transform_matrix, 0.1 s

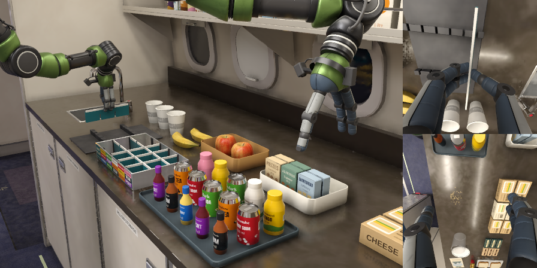R 501 -732 306, 0 0 -100, 100 0 0, 126, tips 0 -75 146, 12 74 147, -12 74 147. L 633 363 114, 0 0 -100, 15 99 0, 0, tips 0 7 144, 12 -7 146, -12 -7 146. Base. Camera -192 -1174 579, 62 72 -32, 76 -65 -1
right matrix: 0.001 1.000 -0.002 0.501 1.000 -0.001 0.003 -0.732 0.003 -0.002 -1.000 0.306; gripper: 0.126; thumb: 0.000 -0.075 0.146; index: 0.012 0.074 0.147; middle: -0.012 0.074 0.147
left matrix: -0.988 0.154 0.004 0.633 0.155 0.988 0.003 0.363 -0.004 0.004 -1.000 0.114; gripper: 0.000; thumb: 0.000 0.007 0.144; index: 0.012 -0.007 0.146; middle: -0.012 -0.007 0.146
base: 0.000 0.000 0.000

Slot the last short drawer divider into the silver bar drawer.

right matrix: 0.001 1.000 -0.002 0.501 1.000 -0.001 0.003 -0.733 0.003 -0.002 -1.000 0.305
left matrix: -0.988 0.154 -0.001 0.617 0.154 0.988 -0.020 0.304 -0.002 -0.020 -1.000 0.132; thumb: 0.000 -0.018 0.128; index: 0.012 0.017 0.134; middle: -0.012 0.014 0.134
